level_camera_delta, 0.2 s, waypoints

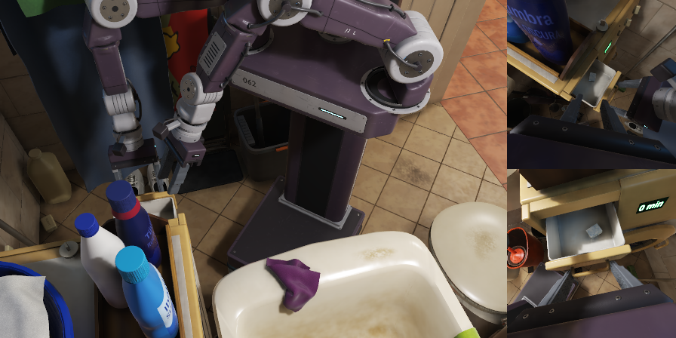R -289 968 669, 9 92 -39, -97 0 -23, 82. L -201 850 624, -37 90 -23, -54 -1 84, 41. Camera 1760, 0 79 61, 100 0 0

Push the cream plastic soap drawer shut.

R507499459487501497487 L540469511501499497532
